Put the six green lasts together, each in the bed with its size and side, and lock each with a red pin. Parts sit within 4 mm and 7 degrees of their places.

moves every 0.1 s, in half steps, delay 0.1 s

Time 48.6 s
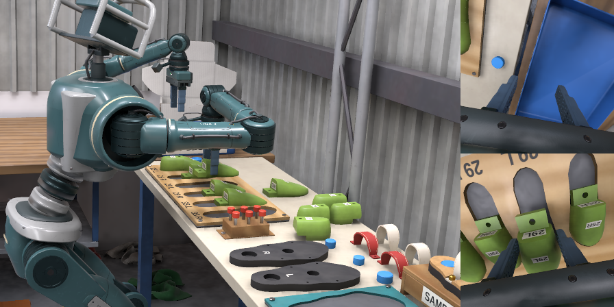C514 R496639774500600500466500594058e526593705 L467612866500600501459499591060e398586871

R500518500
hold
hold
hold
R502506498e501498496
R502514498e501500496
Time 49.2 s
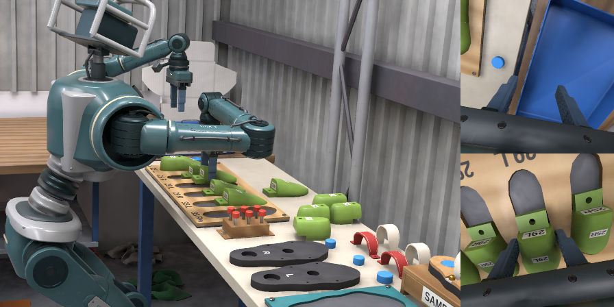C514 R495643775500600500466499594058e525596706 L467612866500600501459499591060e398586871

R502516498
R502514500
R502510500
R502506500
R502502500
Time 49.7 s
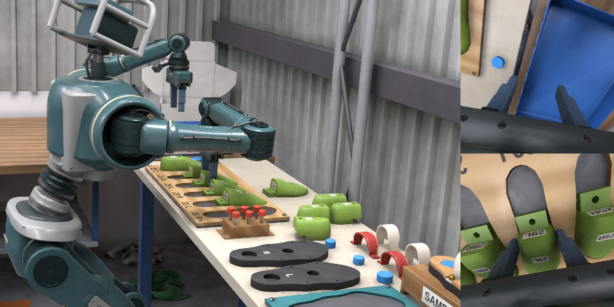C514 R496647774500600500466500594058e526597705 L467612866500600501459499591060e397586871

hold
R500500500
hold
R500500500500500500510
R500500500500500500508
hold
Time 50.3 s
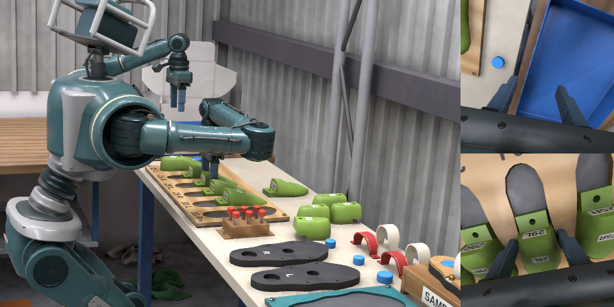C514 R496647774500600501466499594066e526598705 L467612866500600501459499591060e397586871

hold
R500498500
R500486500
R502468500
R513446499
R530432496500500500511
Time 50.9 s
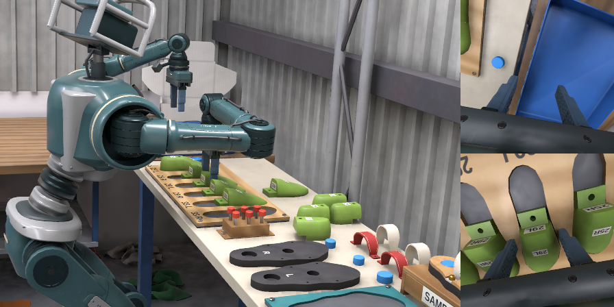C514 R497642774500600501466500594066e526596705 L467612866500600501459499591060e397586871

R561448495
R588478493
R602494493
R602498493500498500500
R602500493e502494480
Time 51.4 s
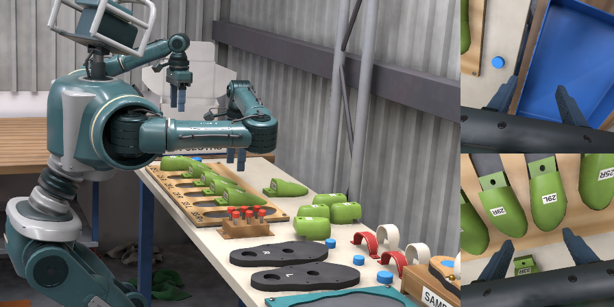C514 R517633772500600500466499594077e527591699 L467612866500600501459499591060e397586871

R602502493e501490486
R600506494
R590512494
R567514495
R539512499
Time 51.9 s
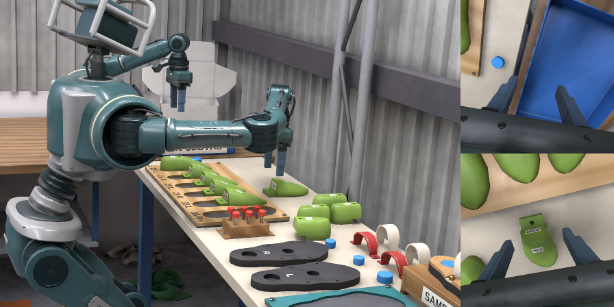C514 R544635770499600500466500594077e527591697 L467612866500600501459499591060e397586871

R516506500
hold
R500500500
hold
R500502502
R502520502
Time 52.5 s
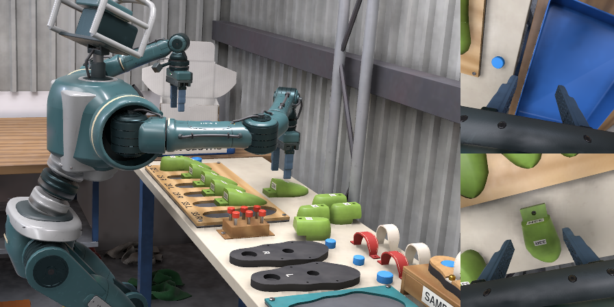C514 R547636770500600500465500594077e527591698 L467612866500600501459499591060e397586871

R502542502500498500500
R500550502
R500546500
R500534500
R500520500
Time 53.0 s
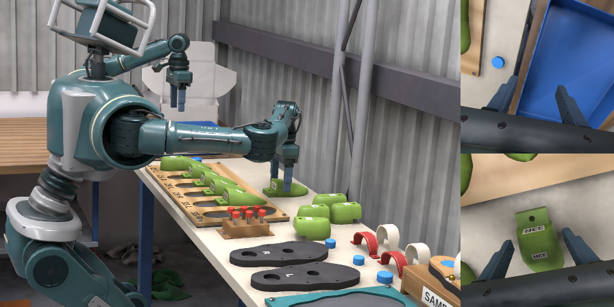C514 R547647770500600500465500593077e527596698 L467612866500600501459499591060e397586871

R500508500
hold
hold
R500500500500500500460
R500500500500500500460
R500500500500500500460
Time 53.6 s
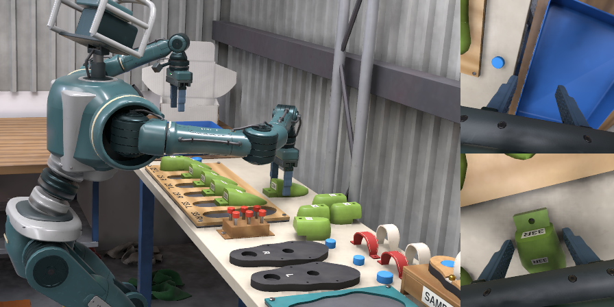C514 R547649770500600500465500594074e527598698 L467612866500600501459499591060e397586871

R500500500500500500460
R500500500500500500490
R500500500500500500490
R500492500500500500490
R500478500
R500452500
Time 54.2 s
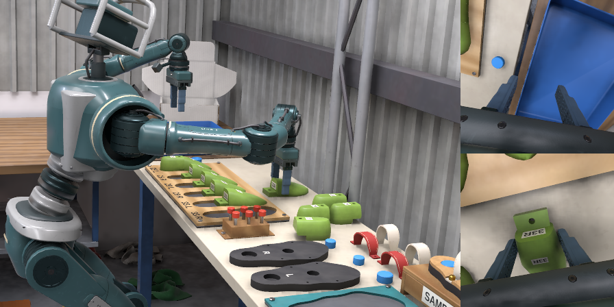C514 R547648770500600500465500594064e527598698 L467612866500600501459499591060e397586871

R497426495e501460496 Le500500500
R487426475e502460472
R472450442
R463476420
R458492413
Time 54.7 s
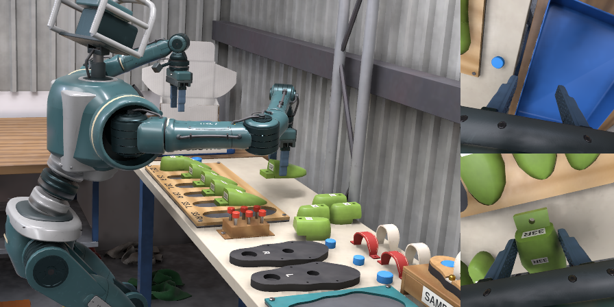C514 R543632761500600500465500594064e527590691 L467612866500600501459499591060e397586871

R457500408
R457500408
R457500410
R457500410e473500410
R457502408500502502500e466496408
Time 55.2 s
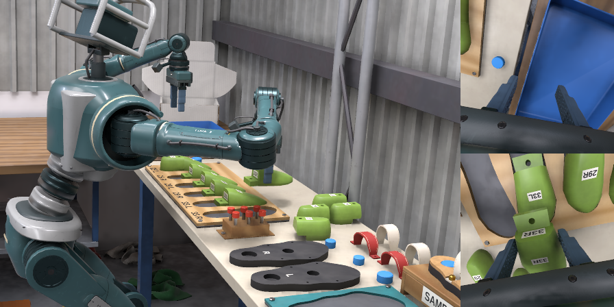C514 R531632737500600500465500594064e524592666 L467612866500600501459499591060e397586871

R457502410
R461516417
R470540434
R481548459
R490544481
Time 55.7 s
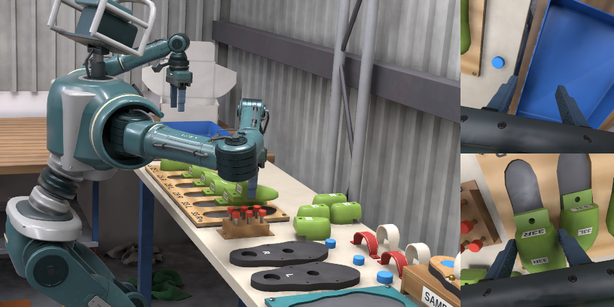C514 R521638716500600500466499594064e512593643 L467612866500600501459499591060e397586871

R497528495
R500510500
hold
hold
R500506500500500498500
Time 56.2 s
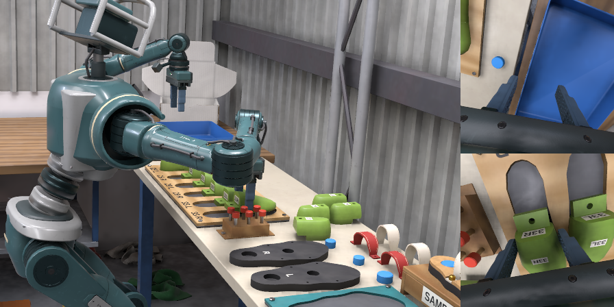C514 R520643715499600500465500594064e510596640 L467612866500600501459499591060e397586871

R500514500
R502516500
R502514500
R502512502
R502508502
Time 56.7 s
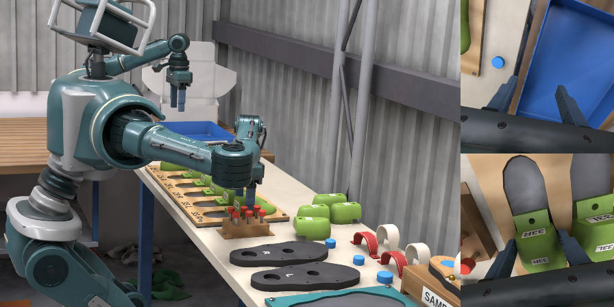C514 R520647715500600500465500594064e510597640 L467612866500600501459499591060e397586871

hold
hold
R500500500
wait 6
R500498500
R500500500500500500510
R500500500500500500509
hold
hold
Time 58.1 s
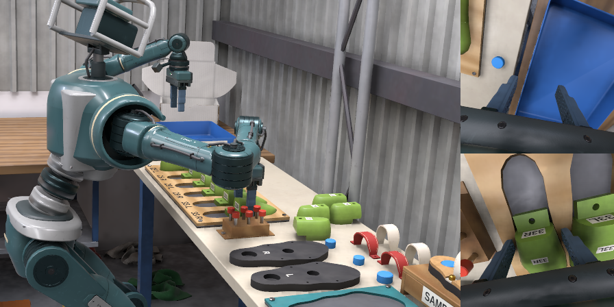C514 R520647715500600500465500594073e510597640 L467612866500600501459499591060e397586871

R500496500
R500482500
R504464499
R521442497
R544432496500500500484
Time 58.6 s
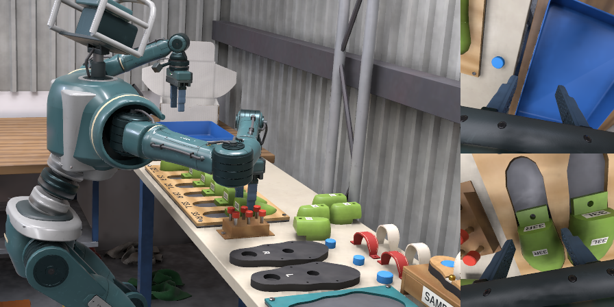C514 R521641715500600500465500594073e510596640 L467612866500600501459499591060e397586871

R574456492
R597486489500502500500
R607498488
R607502488
R607508490e520496529
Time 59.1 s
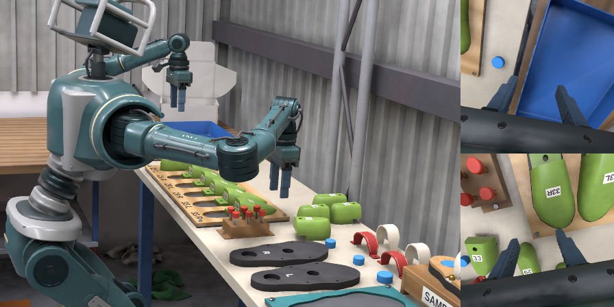C514 R545633712500600501466499594057e513594644 L467612866500600501459499591060e397586871

R597514489498502498500
R574514490
R546512494
R521508499
hold
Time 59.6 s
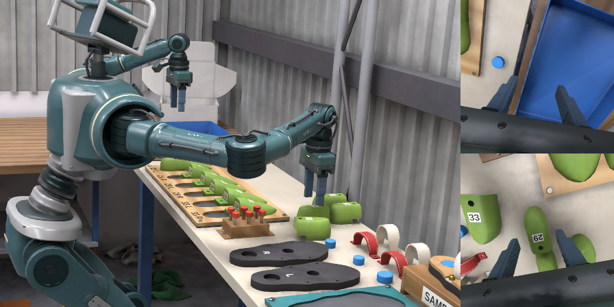C514 R565636709500600500467500594057e518594651 L467612866500600501459499591060e397586871

R500500500500500500500
hold
R500500500
R500506500
R498524500500498500500
R498544500
R500550500500498500500
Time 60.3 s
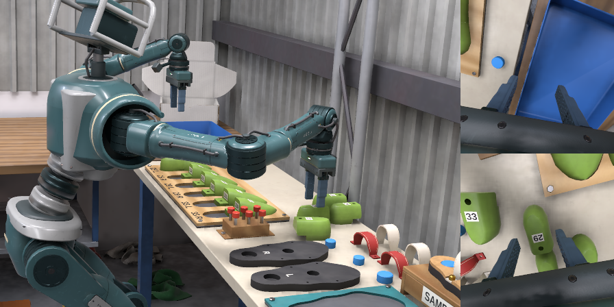C514 R565638709500600500466500594057e518595651 L467612866500600501459499591060e397586871

R500546500
R500532502
R500518500
R500506500
R500502500
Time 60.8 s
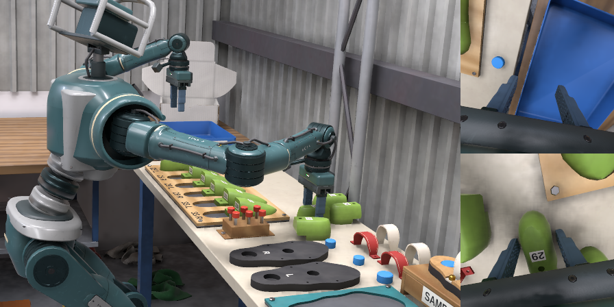C514 R564649709500600500466500594057e517598651 L467612866500600501459499591060e397586871

R500500500500500500460
R500500500500500500460
R500500500500500500460
R502500500500500500490
R502496500500500500490
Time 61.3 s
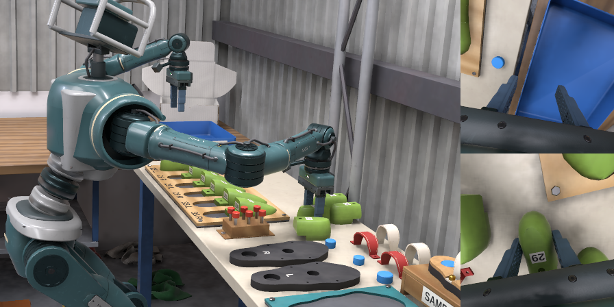C514 R564649709500600500466500594047e517598651 L467612866500600501459499591060e397586871

R500484500500500500490
R498464502
R498434502
R488418506e503468503
R459434519e500474498
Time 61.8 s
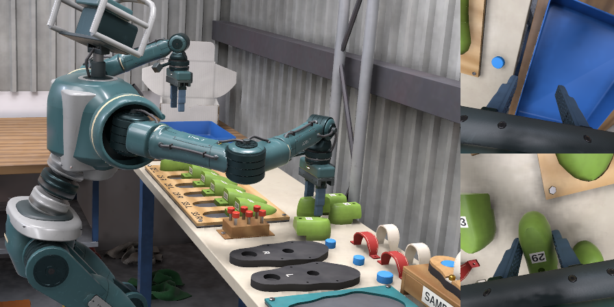C514 R564641709500600500466500594047e517596651 L467612866500600501459499591060e397586871

R428458535e498488498
R412480544e498494498
R407494547
R405500548
R403502548
